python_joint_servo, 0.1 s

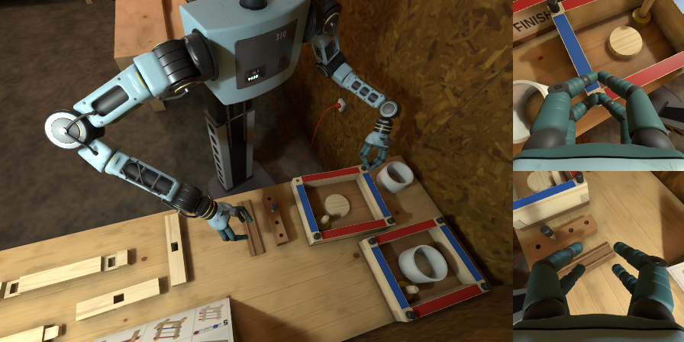R joints -40 73 -3 122 64 -17 74, 381 -262 150, 53 47 -71, 65 -76 -1, 41, tips 18 -29 131, 19 28 131, -19 29 131, -19 -29 132. L joints -10 32 7 98 67 -67 33, 453 295 127, 41 -51 -75, -76 -65 2, 0, tips 19 5 131, 19 -8 131, -19 -7 130, -19 6 131. Torso joints 836. Base. Camera 571 -379 906, -39 32 -86, 58 81 4
right.servo_j([-0.702, 1.276, -0.061, 2.121, 1.125, -0.303, 1.299])
right.gripper.move(0.041)
right.move_thumb(0.018, -0.029, 0.131)
right.move_index(0.019, 0.028, 0.131)
right.move_middle(-0.019, 0.029, 0.131)
right.move_ring(-0.019, -0.029, 0.132)
left.servo_j([-0.175, 0.565, 0.119, 1.716, 1.176, -1.167, 0.568])
left.gripper.move(0.000)
left.move_thumb(0.019, 0.005, 0.131)
left.move_index(0.019, -0.008, 0.131)
left.move_middle(-0.019, -0.007, 0.130)
left.move_ring(-0.019, 0.006, 0.131)
torso.move(0.836)
base.move(0.000, 0.000, 0.000)

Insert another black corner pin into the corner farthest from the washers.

right.servo_j([-0.699, 1.275, -0.062, 2.121, 1.125, -0.305, 1.300])
right.gripper.move(0.040)
right.move_thumb(0.018, -0.028, 0.131)
right.move_ring(-0.019, -0.028, 0.132)
left.servo_j([-0.169, 0.555, 0.108, 1.686, 1.173, -1.151, 0.546])
left.move_thumb(0.019, 0.003, 0.130)
left.move_index(0.019, -0.004, 0.129)
left.move_middle(-0.019, -0.004, 0.129)
left.move_ring(-0.019, 0.002, 0.129)
